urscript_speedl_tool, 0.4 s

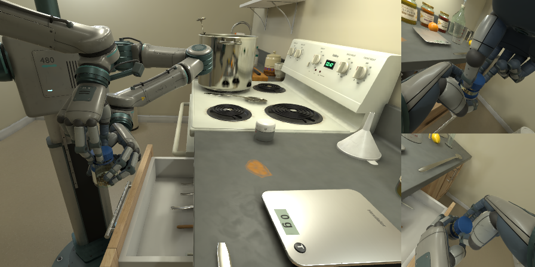R -198 244 404, 2 100 -2, -1 -2 -100, 33, tips 13 20 122, 24 69 123, 5 68 123, -8 28 64, -17 31 56. L -197 294 397, -38 47 -80, -91 -2 42, 37, tips 14 -19 122, 24 -70 123, 5 -73 122, -8 -28 64, -17 -31 56. Camera 489, 1 44 90, 100 -3 0

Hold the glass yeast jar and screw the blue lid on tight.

speedl(in_tool([-0.003, -0.007, 0.001, -0.01, -0.02, 1.63]), a=5) # right
rq_move(204) # right
set_thumb([0.000, 0.000, 0.000]) # right
set_index([-0.002, -0.003, -0.001]) # right
set_middle([0.000, 0.000, 0.000]) # right
set_ring([0.000, 0.000, 0.000]) # right
set_little([0.000, 0.000, 0.000]) # right
speedl(in_tool([0.000, 0.000, 0.000, 0.00, 0.00, 0.00]), a=5) # left
rq_move(193) # left
set_thumb([0.000, 0.000, 0.000]) # left
set_index([0.000, 0.000, 0.000]) # left
set_middle([0.000, 0.000, 0.000]) # left
set_ring([0.000, 0.000, 0.000]) # left
set_little([0.000, 0.000, 0.000]) # left
